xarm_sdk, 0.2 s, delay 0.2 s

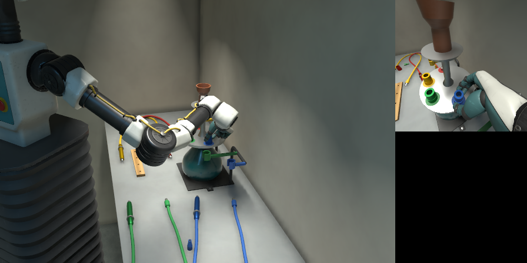R 473 -424 222, 1 55 -84, 100 -4 -1, 28, tips 15 25 124, 24 68 126, 6 67 125, -10 41 64, -22 39 57. Base. Camera -749 -1050 922, 78 44 -44, 49 -87 1
arm.set_servo_cartesian([473.4, -424.3, 222.2, -179.4, -33.2, 87.4])
arm.set_gripper_position(244)
arm.move_thumb(15.4, 25.2, 123.8)
arm.move_index(23.6, 68.2, 125.9)
arm.move_middle(6.3, 67.5, 124.8)
arm.move_ring(-9.7, 41.2, 64.3)
arm.move_little(-21.7, 39.2, 57.3)
base.move(0.0, 0.0, 0.0)

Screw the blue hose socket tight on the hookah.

arm.set_servo_cartesian([476.3, -422.5, 222.5, -179.8, -33.0, 117.8])
arm.set_gripper_position(239)
arm.move_thumb(15.2, 25.2, 123.8)
arm.move_index(24.1, 67.8, 125.8)
arm.move_middle(6.3, 67.9, 124.9)
arm.move_ring(-9.7, 40.2, 65.3)
arm.move_little(-21.5, 39.3, 58.7)
